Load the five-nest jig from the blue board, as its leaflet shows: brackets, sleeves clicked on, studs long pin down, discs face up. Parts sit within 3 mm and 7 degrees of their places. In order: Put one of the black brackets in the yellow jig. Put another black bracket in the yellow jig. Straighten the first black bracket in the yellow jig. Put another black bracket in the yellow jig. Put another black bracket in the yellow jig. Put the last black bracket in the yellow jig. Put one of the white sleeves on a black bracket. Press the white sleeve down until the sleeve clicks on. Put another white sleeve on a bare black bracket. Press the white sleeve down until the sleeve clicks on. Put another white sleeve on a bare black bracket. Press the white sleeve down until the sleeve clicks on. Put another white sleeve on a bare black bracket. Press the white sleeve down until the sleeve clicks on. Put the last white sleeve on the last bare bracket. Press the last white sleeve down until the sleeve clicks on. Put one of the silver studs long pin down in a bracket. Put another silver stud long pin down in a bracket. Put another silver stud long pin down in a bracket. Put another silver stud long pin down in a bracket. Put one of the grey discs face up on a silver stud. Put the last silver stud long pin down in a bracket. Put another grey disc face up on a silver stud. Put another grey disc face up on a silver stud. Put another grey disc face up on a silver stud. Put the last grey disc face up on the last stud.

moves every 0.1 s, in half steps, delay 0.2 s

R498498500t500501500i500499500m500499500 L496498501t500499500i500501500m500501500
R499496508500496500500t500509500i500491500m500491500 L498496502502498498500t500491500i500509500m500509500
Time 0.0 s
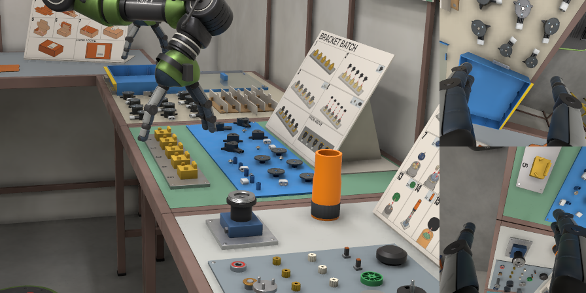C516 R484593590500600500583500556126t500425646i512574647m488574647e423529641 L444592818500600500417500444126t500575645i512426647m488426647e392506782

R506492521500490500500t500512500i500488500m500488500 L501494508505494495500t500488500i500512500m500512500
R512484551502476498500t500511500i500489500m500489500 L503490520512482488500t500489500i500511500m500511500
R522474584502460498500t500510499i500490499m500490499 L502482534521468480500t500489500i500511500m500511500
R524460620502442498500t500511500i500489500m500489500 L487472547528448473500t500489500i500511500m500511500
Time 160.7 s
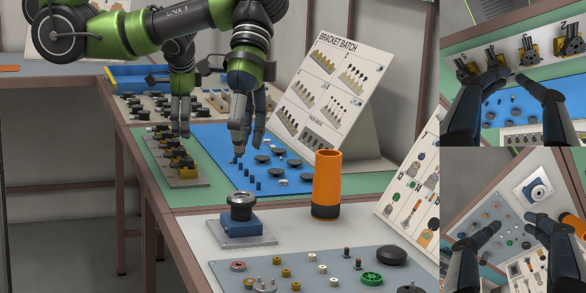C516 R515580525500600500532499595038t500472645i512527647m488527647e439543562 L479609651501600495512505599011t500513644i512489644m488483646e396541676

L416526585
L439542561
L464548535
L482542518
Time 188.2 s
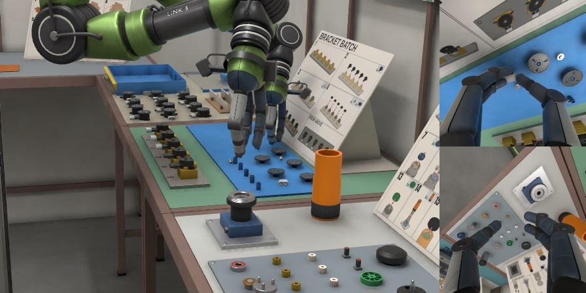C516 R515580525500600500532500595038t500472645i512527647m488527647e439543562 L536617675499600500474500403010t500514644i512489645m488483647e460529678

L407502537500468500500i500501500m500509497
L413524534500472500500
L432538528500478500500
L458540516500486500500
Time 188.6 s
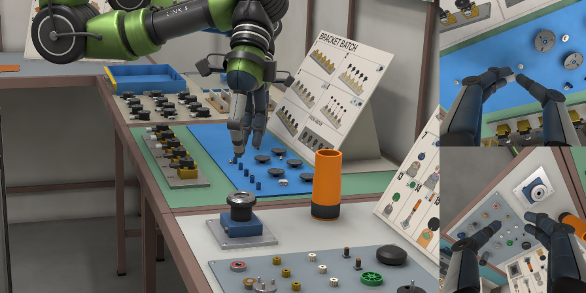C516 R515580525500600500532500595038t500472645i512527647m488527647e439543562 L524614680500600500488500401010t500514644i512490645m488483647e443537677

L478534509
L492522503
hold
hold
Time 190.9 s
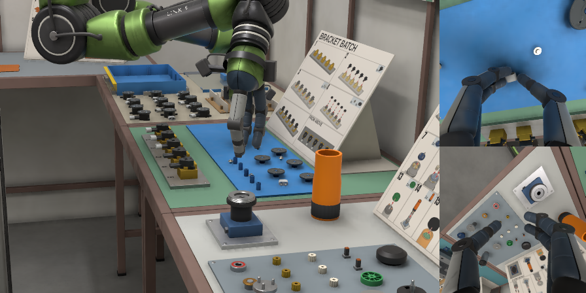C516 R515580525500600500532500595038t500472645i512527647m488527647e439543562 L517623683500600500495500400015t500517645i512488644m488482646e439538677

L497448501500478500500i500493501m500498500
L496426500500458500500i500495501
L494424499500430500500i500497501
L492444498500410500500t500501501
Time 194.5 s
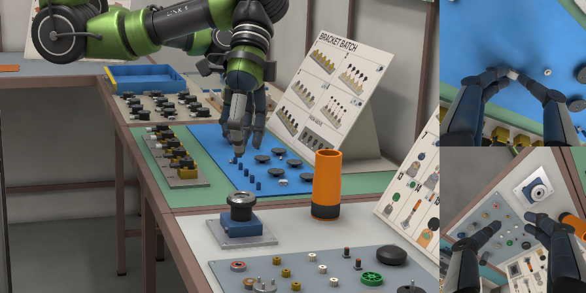C516 R515580525500600500532500595038t500472645i512527647m488527647e439543562 L515623683500600500567500426011t500516645i512486646m488490645e424542672

Li500509497
hold
hold
L498488499
L495474497
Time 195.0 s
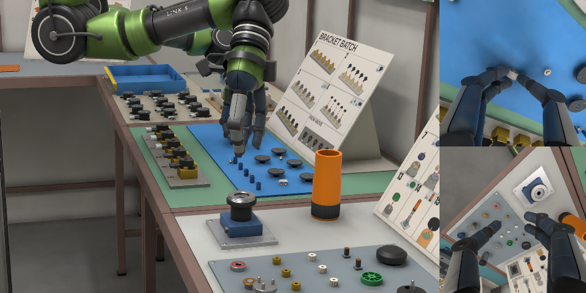C516 R515580525500600500532500595038t500472645i512527647m488527647e439543562 L516623683500600500567500426009t500516645i512486647m488493644e424542672

L485446486
L472426472500502500500
L451424448502502501500
L429438423502504501500
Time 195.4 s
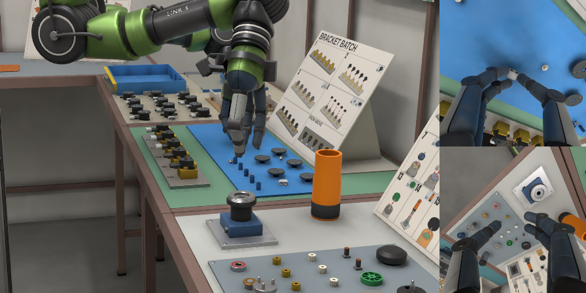C516 R515580525500600500532500595038t500472645i512527647m488527647e439543562 L514617681500600500567500426009t500516645i512486647m488493644e421542671

L409460401504504502500
L396480388504504500500
L390492382504506500500
L386498381
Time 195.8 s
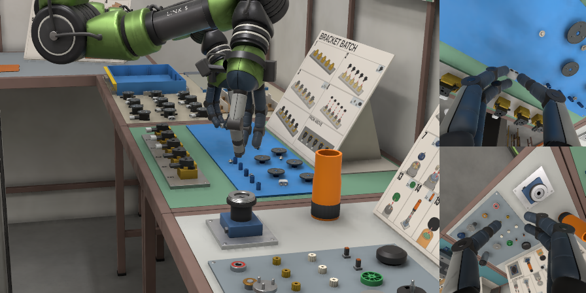C516 R515580525500600500532500595038t500472645i512527647m488527647e439543562 L502609667499600502566502425009t500516645i512486647m488493644e405543668

L386498381502506501500
L388500381502506501500
L395504390502506501500
L406512402502504501500
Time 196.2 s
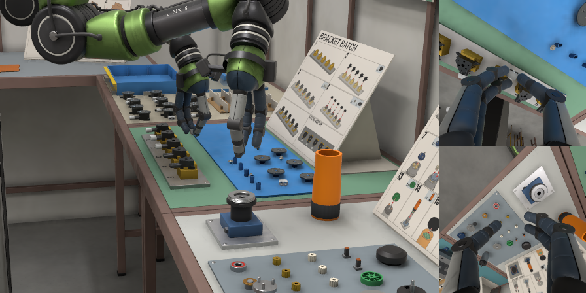C516 R515580525500600500532500595038t500472645i512527647m488527647e439543562 L484609648499600505563504423009t500516645i512486647m488493644e389540672

L428528425
L449542447500502500500
L471546469
L485540486
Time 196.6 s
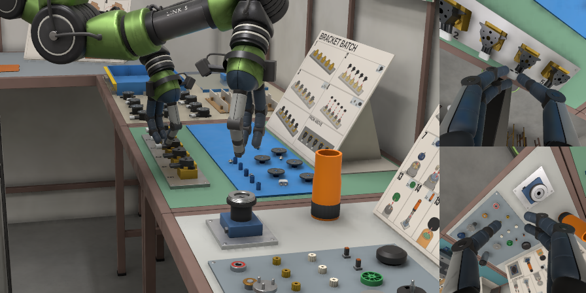C516 R515580525500600500532500595038t500472645i512527647m488527647e439543562 L472612635499600507562506422009t500516645i512486647m488493644e385538681

L494526495
hold
hold
L498500499
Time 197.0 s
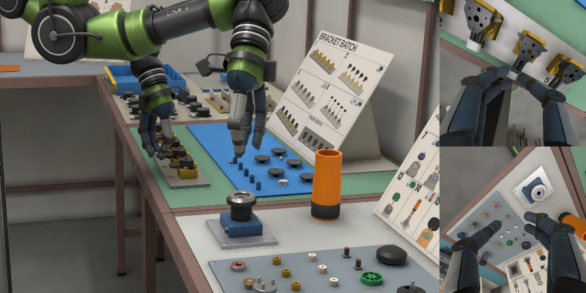C516 R515580525500600500532500595038t500472645i512527647m488527647e439543562 L470618633499600506562506422009t500516645i512486647m488493644e386538682

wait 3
L500498500
hold
L503496499
L503498499
L506498501
L508500502
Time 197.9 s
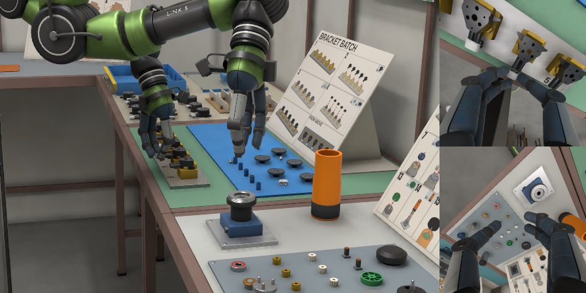C516 R515580525500600500532500595038t500472645i512527647m488527647e439543562 L470617632499600506562505421009t500516645i512486647m488493644e386539682

L512500504
L513500505
L512498504
L507498504t500495498i500510496
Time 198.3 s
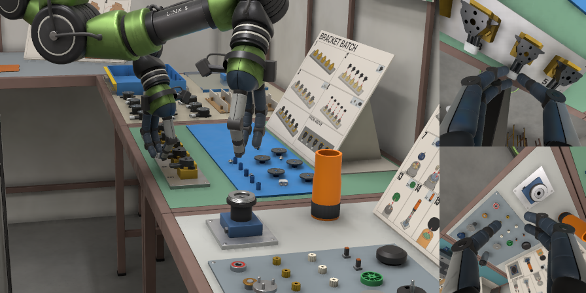C516 R515580525500600500532500595038t500472645i512527647m488527647e439543562 L472617633499600506562505421009t500516645i512486647m488493644e387539681

hold
hold
hold
L500498500t500497499i500506498
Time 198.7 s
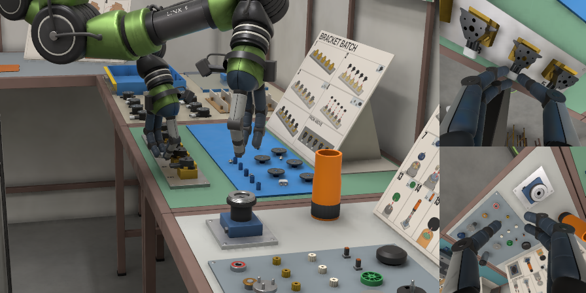C516 R515580525500600500532500595038t500472645i512527647m488527647e439543562 L473617633499600506562506421009t500516645i512486647m488493644e388539680

Lt500499500i500501500
Lt500501500i500499500m500499500
L500500500t500503500i500498500m500497500
L498500499t500504500i500497499m500495500
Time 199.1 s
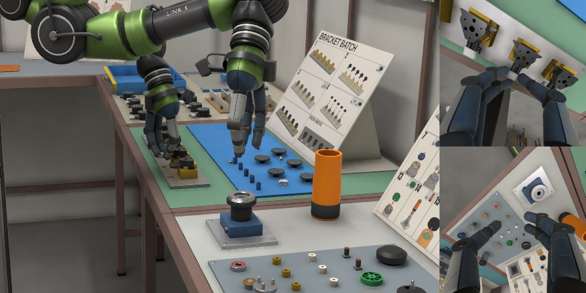C516 R515580525500600500532500595038t500472645i512527647m488527647e439543562 L473617633499600506562505421011t500517645i512484647m488493644e388539680

L496500498t500506500i500494500m500490501
L490500497499506502500m500490501
L484500496497514501500t500502500m500491501
L475502496496524500500t500501500m500494501
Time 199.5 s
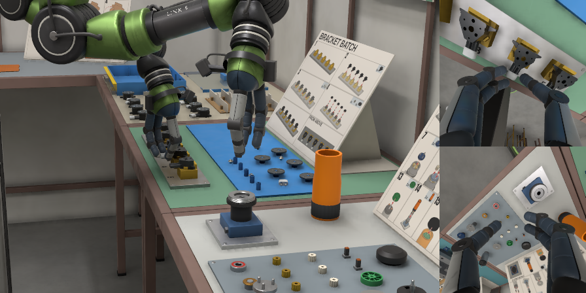C516 R515580525500600500532500595038t500472645i512527647m488527647e439543562 L473617633499600506561505421023t500522645i512479647m488484645e388539680

L469506495494532499500
L468506488494538499500m500498501
L471506478493542501500
L482502468493542501500
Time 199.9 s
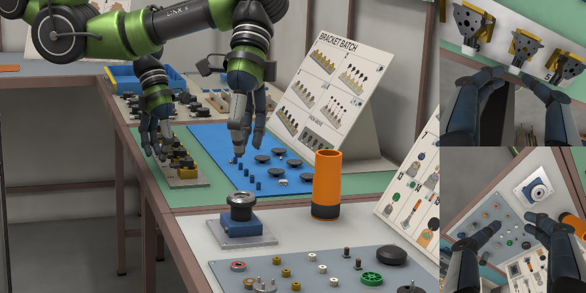C516 R515580525500600500532500595038t500472645i512527647m488527647e439543562 L469618632500600504549503413028t500523645i512478647m488479646e386538681

L492500462493540501500
L499498470496528500500
hold
hold
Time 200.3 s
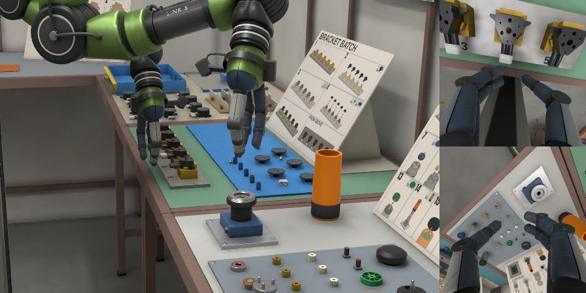C516 R515580525500600500532500595038t500472645i512527647m488527647e439543562 L467618627500600501529500404028t500523645i512478647m488478647e388539681

hold
hold
L499500502499500502500
L505500503
L513500505500502496500
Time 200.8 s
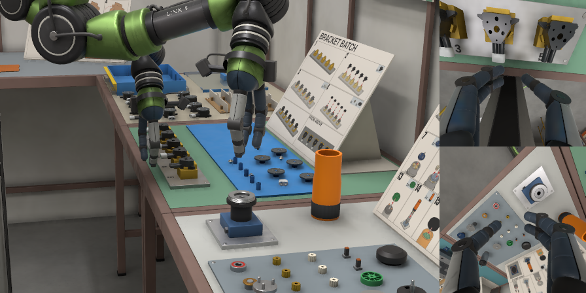C516 R515580525500600500532500595038t500472645i512527647m488527647e439543562 L467618626500600500526500403028t500523645i512478647m488478647e388539680

L521500507504502488500
L523502507504500484500
L521502507504500484500
Li500500499
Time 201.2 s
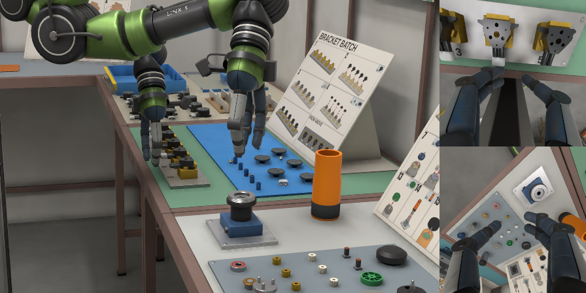C516 R515580525500600500532500595038t500472645i512527647m488527647e439543562 L469618627502600501526500403028t500523645i512478647m488478647e389539680

L514498503
L495496497497502505500
L475496492494502515500
L472496490496502516500
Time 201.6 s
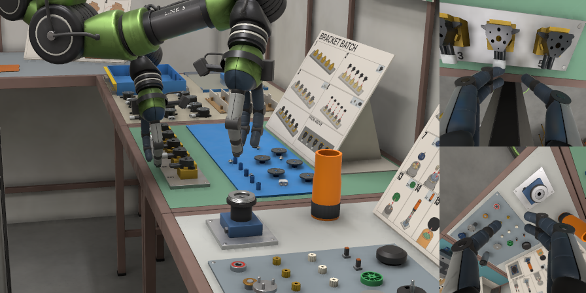C516 R514580525501600500532499595038t500472645i512527647m488527647e439543562 L470619627507600502527500404027t500523645i512479646m488478647e388539681

Li500499501
L486498497
L491498500499500502500
hold
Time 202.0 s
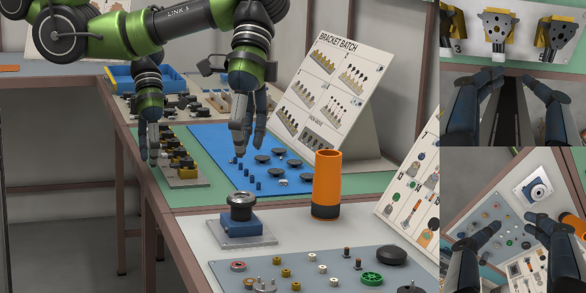C516 R515581525500600500532500595038t500472645i512527647m488527647e439543562 L467618626500600500526500403028t500523645i512478646m488478647e388539681

Li500501500
R501500503t500504500i500496500m500496500 L500498500
R503502513497506492500t500504499i500497499m500497499 L500486500
R503508529495516484500t500514496i500489497m500489497 L501472503
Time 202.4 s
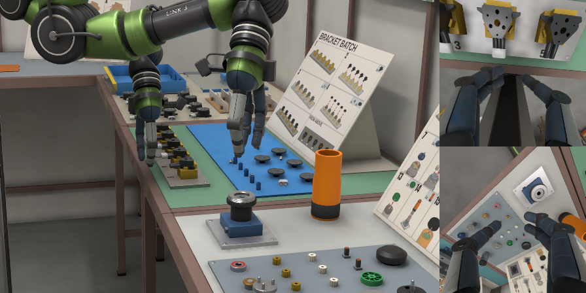C516 R515580525500600500532500595038t500472645i512527647m488527647e439543562 L466618626500600500526500403028t500523645i512478647m488478647e388539681

R508514558494532472500t500503500i500498500m500498500 L506456514500494500500
R516520587496548460500t500511497i500491498m500491498 L514448534500488500500
R525526618506564445500t500496502i500503502m500503502 L530450565500476500500
R530532639518576435500i500502501m500502501 L544458593500466500500
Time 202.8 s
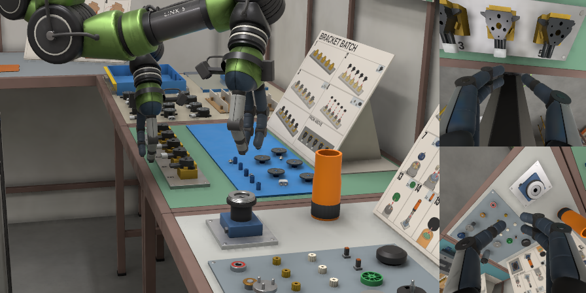C516 R516582530509600497541499591022t500481644i512520645m488520645e434543563 L467614627500600500527500404028t500523645i512478647m488478647e386539681

R533538650534580439500 L557462617500456500500
R534542652547582452500t500497501 L562464633502450501500
R536546653560580470500 L560464641503448499500
R539548655565578486500 L556462644503446499500
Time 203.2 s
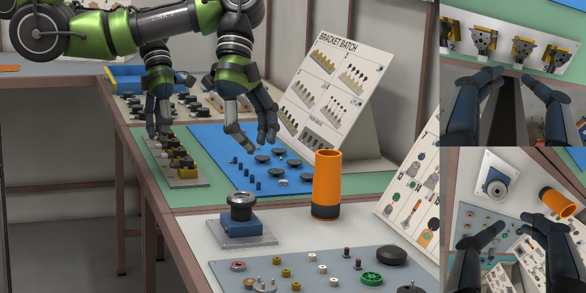C516 R522587552540592496569473567026t500478645i512521646m488521646e427542561 L474607641499600499544499410028t500523645i512478647m488478647e383538673

R541552656565576504500 L546462643503446499500
R543554657561576520500 L537462643502444501500
R545558658552578538500 L525464639502446501500
R545564653541578552500 L512464634502446501500
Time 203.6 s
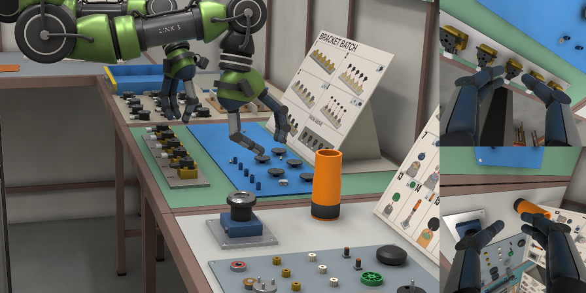C516 R529595576548588506585452520027t500477646i512521646m488521646e435543561 L482601663500600498568499427028t500523645i512478647m488478647e386539664

R540574636522570563500 L498464625503448499500
R535582615504560567500 L489464618503448499500
R525574583494544560500 L477464614504448500500
R516558556490530546500 L466464613504448502500
